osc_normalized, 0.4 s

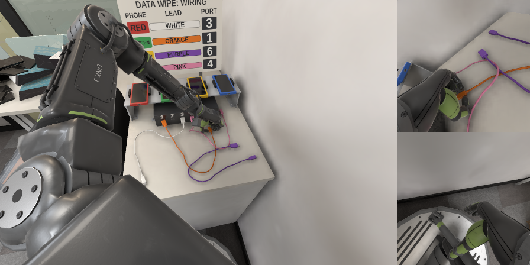R 43 -219 411, 13 57 -81, 9 -82 -57, 96, tips 15 -12 123, 21 106 124, 4 106 125, -13 107 122, -28 104 102. L 494 284 875, 0 1 -100, -77 64 1, 10, tips 17 -29 106, 18 -63 107, 7 -44 74, -10 -40 66, -21 -39 60. Base. Head 37 50. Camera 82 46 1434, 52 38 -77, 60 -80 0

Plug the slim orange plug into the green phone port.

[0.000, 0.000, 0.000, 0.000, 0.000, 0.000, -1.00, 0.000, 0.000, 0.000, 0.000, 0.000, 0.000, 0.000, 0.000, 0.000, 0.000, 0.000, 0.000, 0.000, 0.000, 0.000, 0.000, 0.000, 0.000, 0.000, 0.000, 0.000, 0.89, 0.001, 0.007, 0.003, 0.002, 0.023, 0.000, 0.000, 0.000, 0.000, 0.000, 0.000, 0.000, 0.000, 0.000, 0.000, 0.000, 0.000, 0.000, 0.000, 0.000]
